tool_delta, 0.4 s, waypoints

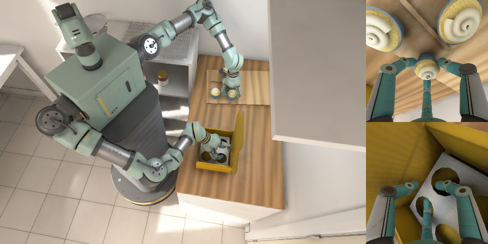R 187 1059 420, 66 74 -12, -73 67 12, 40, tips 0 -28 146, 24 14 147, -24 14 146. L 263 1042 769, 13 99 -9, 34 4 94, 52, tips 0 34 147, 29 -17 147, -30 -17 147. Base. Camera 1099, -2 87 49, 100 2 0

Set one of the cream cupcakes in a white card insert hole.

R501496495500500500503t500499500i501501500m498501500 L500500501500500500483t500494498i494504498m507504498 B500500500
